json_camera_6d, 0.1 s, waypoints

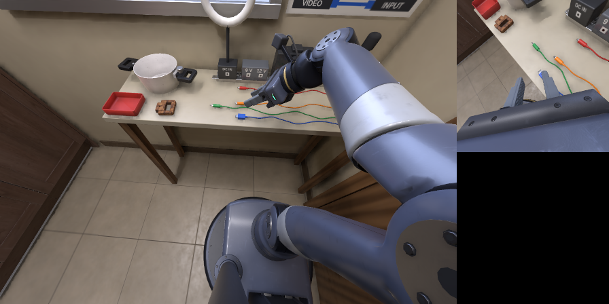R 71 -161 476, -59 8 81, 51 -74 44, 36. Base. Camera 1250, 0 -51 -86
{"arm": {"position": [0.071, -0.161, 0.476], "rotation": [-0.632, -0.667, -0.395, 0.509, -0.741, 0.439], "gripper": 0.036}, "base": [0.000, 0.000, 0.000]}

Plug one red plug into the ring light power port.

{"arm": {"position": [0.072, -0.152, 0.490], "rotation": [-0.624, -0.674, -0.396, 0.512, -0.735, 0.444], "gripper": 0.036}, "base": [0.000, 0.000, 0.001]}
